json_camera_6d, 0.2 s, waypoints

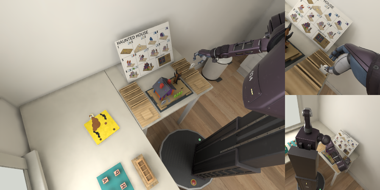R 382 -241 1078, -26 47 85, -66 -72 20, 27, tips 12 20 105, 20 59 105, 5 59 105, -8 34 55, -18 33 50. Base. Camera 921, 3 -51 -86
{"arm": {"position": [0.382, -0.241, 1.078], "rotation": [-0.703, 0.510, -0.496, -0.662, -0.724, 0.195], "gripper": 0.027, "thumb": [0.012, 0.020, 0.105], "index": [0.020, 0.059, 0.105], "middle": [0.005, 0.059, 0.105], "ring": [-0.008, 0.034, 0.055], "little": [-0.018, 0.033, 0.050]}, "base": [0.000, 0.000, 0.000]}

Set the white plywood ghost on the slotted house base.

{"arm": {"position": [0.389, -0.255, 1.102], "rotation": [-0.778, 0.366, -0.510, -0.558, -0.775, 0.296], "gripper": 0.027, "thumb": [0.012, 0.019, 0.105], "index": [0.020, 0.059, 0.105], "middle": [0.005, 0.059, 0.105], "ring": [-0.008, 0.034, 0.056], "little": [-0.018, 0.033, 0.050]}, "base": [0.000, 0.000, 0.000]}
